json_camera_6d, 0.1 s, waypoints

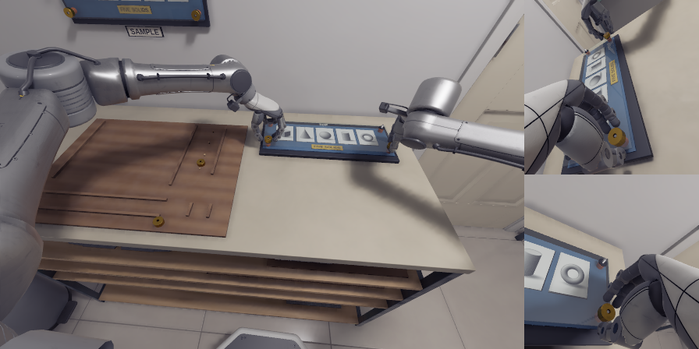R 405 -95 700, 1 68 74, 49 -65 59, 29, tips 15 28 134, 26 73 135, 7 73 135, -11 44 70. L 18 -121 725, -1 67 74, -98 13 -13, 30, tips 15 -28 134, 26 -74 135, 7 -73 135, -11 -44 71. Base. Camera 510, 0 -67 -75
{"right": {"position": [0.405, -0.095, 0.700], "rotation": [-0.874, -0.351, 0.335, 0.485, -0.649, 0.586], "gripper": 0.029, "thumb": [0.015, 0.028, 0.134], "index": [0.026, 0.073, 0.135], "middle": [0.007, 0.073, 0.135], "ring": [-0.011, 0.044, 0.070]}, "left": {"position": [0.018, -0.121, 0.725], "rotation": [0.179, 0.730, -0.660, -0.984, 0.126, -0.127], "gripper": 0.030, "thumb": [0.015, -0.028, 0.134], "index": [0.026, -0.074, 0.135], "middle": [0.007, -0.073, 0.135], "ring": [-0.011, -0.044, 0.071]}, "base": [0.000, 0.000, 0.000]}

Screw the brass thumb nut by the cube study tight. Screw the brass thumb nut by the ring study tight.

{"right": {"position": [0.406, -0.094, 0.700], "rotation": [-1.000, -0.015, 0.017, 0.022, -0.743, 0.668], "gripper": 0.029, "thumb": [0.015, 0.029, 0.134], "index": [0.026, 0.072, 0.135], "middle": [0.007, 0.073, 0.135], "ring": [-0.010, 0.043, 0.071]}, "left": {"position": [0.019, -0.119, 0.724], "rotation": [0.610, 0.586, -0.533, -0.792, 0.451, -0.411], "gripper": 0.029, "thumb": [0.015, -0.029, 0.134], "index": [0.026, -0.074, 0.135], "middle": [0.007, -0.073, 0.135], "ring": [-0.011, -0.044, 0.070]}, "base": [0.000, 0.000, 0.001]}
